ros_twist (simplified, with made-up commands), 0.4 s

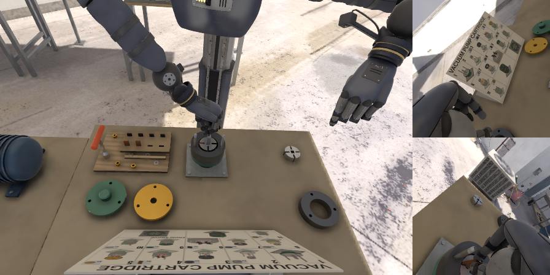R 384 73 975, 9 11 -99, -24 97 9, 0, tips 16 36 125, 17 51 125, 6 44 67, -10 42 59, -22 41 53. L 420 370 1150, 1 0 -100, -91 42 -1, 5, tips 15 -32 125, 15 -61 126, 7 -44 74, -10 -40 66, -21 -39 59. Base. Camera 864 145 1490, -65 -11 -75, -23 97 6

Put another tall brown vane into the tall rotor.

right_twist: {linear: {x: 0.002, y: 0.002, z: -0.009}, angular: {x: 0.01, y: -0.04, z: 0.00}}
right_gripper: {position: 0.000}
right_thumb: {thumb_x: 0.000, thumb_y: 0.000, thumb_z: 0.000}
right_index: {index_x: 0.000, index_y: 0.000, index_z: 0.000}
right_middle: {middle_x: 0.000, middle_y: 0.000, middle_z: 0.000}
right_ring: {ring_x: 0.000, ring_y: 0.000, ring_z: 0.000}
right_little: {little_x: 0.000, little_y: 0.000, little_z: 0.000}
left_twist: {linear: {x: 0.000, y: 0.000, z: 0.000}, angular: {x: 0.00, y: 0.00, z: 0.00}}
left_gripper: {position: 0.005}
left_thumb: {thumb_x: 0.000, thumb_y: 0.000, thumb_z: 0.000}
left_index: {index_x: 0.000, index_y: 0.000, index_z: 0.000}
left_middle: {middle_x: 0.000, middle_y: 0.000, middle_z: 0.000}
left_ring: {ring_x: 0.000, ring_y: 0.000, ring_z: 0.000}
left_little: {little_x: 0.000, little_y: 0.000, little_z: 0.000}
cmd_vel: {linear: {x: 0.000, y: 0.000}, angular: {z: 0.000}}
